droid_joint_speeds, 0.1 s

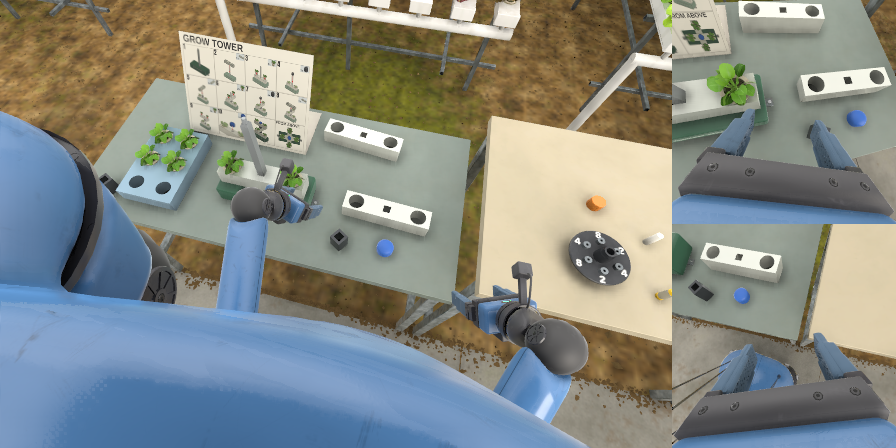R joints 13 -28 140 21 -86 142, 349 -196 204, 47 26 -85, 48 -88 0, 80. L joints 16 -17 122 19 -72 149, 449 248 164, 60 -15 -79, -25 -97 0, 79. Torso joints 706. Base. Camera 87 21 891, 41 16 -90, 36 -93 0

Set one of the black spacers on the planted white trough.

[0.01, -0.01, 0.00, 0.01, 0.00, -0.01, 0.15, -0.33, -0.32, -0.37, 0.48, 0.90, -0.57, 0.19, 0.000, 0.000, 0.000, 0.00]
